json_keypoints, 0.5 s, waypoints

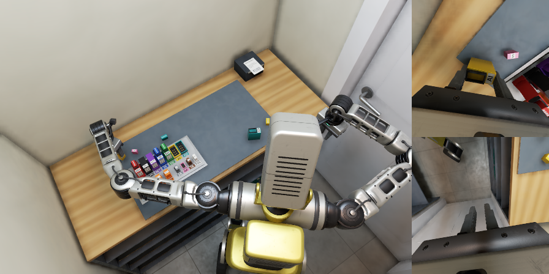R 410 -200 185, 0 0 -100, 70 72 0, 20. L 278 703 68, 0 0 -100, -30 -95 0, 55. Base. Camera -249 120 1301, 46 13 -88, 15 -99 -6
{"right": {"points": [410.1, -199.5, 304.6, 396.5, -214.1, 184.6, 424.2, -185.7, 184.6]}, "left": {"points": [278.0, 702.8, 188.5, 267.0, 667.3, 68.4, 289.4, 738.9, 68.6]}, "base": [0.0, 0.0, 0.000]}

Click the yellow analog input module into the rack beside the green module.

{"right": {"points": [410.0, -199.4, 304.6, 396.8, -214.1, 184.6, 424.2, -185.5, 184.6]}, "left": {"points": [281.6, 681.3, 228.7, 272.4, 650.0, 108.6, 292.0, 712.9, 108.8]}}
